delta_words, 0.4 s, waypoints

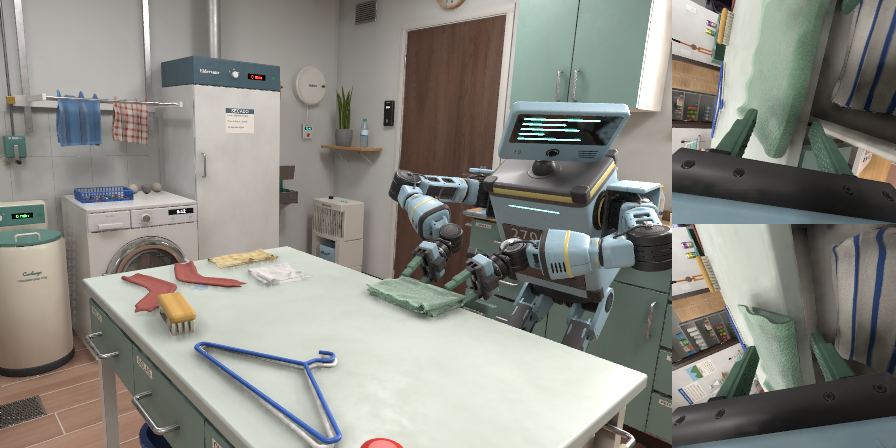R 224 424 1306, -64 50 -58, 38 87 33, 65. L 319 422 1194, -82 48 -31, 39 87 31, 64. Base. Camera 1300, 1 20 98, 100 -3 0

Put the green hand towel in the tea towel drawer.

R left 5 down 4 near 4 tipaway 0 L left 5 down 3 near 5 tipaway 0 B500500500
